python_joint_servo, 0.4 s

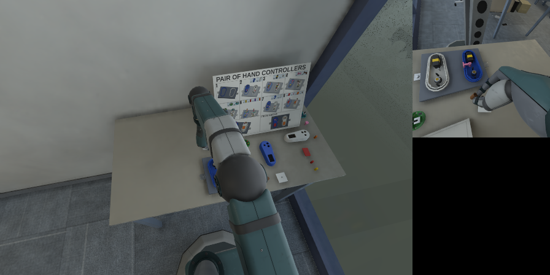R joints -93 67 49 84 -122, 65 588 70, 51 5 -86, -64 -64 -42, 0, tips 15 38 124, 16 57 125, 6 44 69. Torso joints 579. Base. Head 77 60. Camera -48 238 763, 11 48 -87, 98 -22 0
arm.servo_j([-1.622, 1.163, 0.856, 1.473, -2.135])
arm.gripper.move(0.000)
arm.move_thumb(0.015, 0.038, 0.124)
arm.move_index(0.016, 0.057, 0.125)
arm.move_middle(0.006, 0.044, 0.069)
torso.move(0.579)
base.move(0.000, 0.000, 0.000)
head.move(1.350, 1.051)

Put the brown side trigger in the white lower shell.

arm.servo_j([-1.623, 1.163, 0.856, 1.473, -2.133])
arm.move_thumb(0.015, 0.041, 0.123)
arm.move_index(0.016, 0.055, 0.124)
arm.move_middle(0.006, 0.044, 0.068)
base.move(0.076, 0.000, -0.001)
head.move(1.349, 1.051)
